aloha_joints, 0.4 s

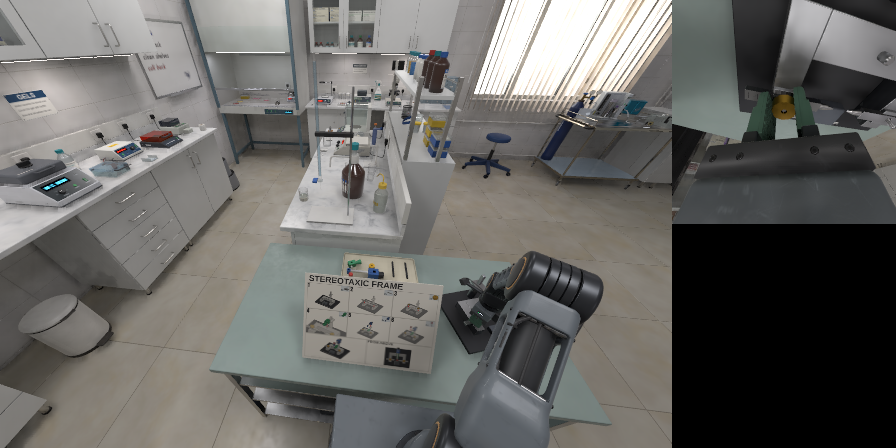R joints 32 54 90 0 36 106, 485 -267 71, 0 0 -100, 67 -74 0, 25. Torso joints 592. Base. Camera 25 177 830, 77 10 -63, 13 -99 0
[0.560, 0.944, 1.568, -0.007, 0.628, 1.847, 0.27, 0.592, 0.000, 0.000, 0.000]

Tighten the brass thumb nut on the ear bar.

[0.558, 0.943, 1.572, -0.016, 0.621, 2.241, 0.00, 0.592, 0.000, 0.000, 0.000]
